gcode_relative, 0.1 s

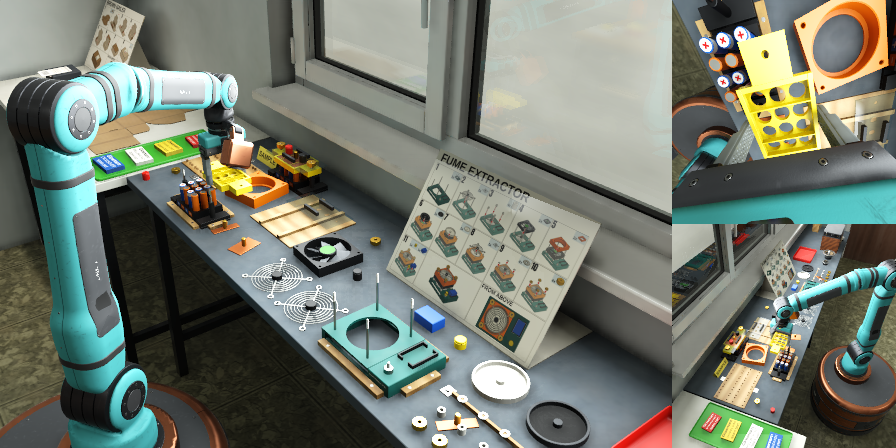R 425 437 118, 1 -1 -100, 96 28 0, 84. Base. Camera 180 -1197 894, 27 83 -49, 95 -32 -2

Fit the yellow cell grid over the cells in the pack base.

G91 G1 X-14.4 Y10.8 Z-1.0 A0.0 B0.0 C0.0 S73.5
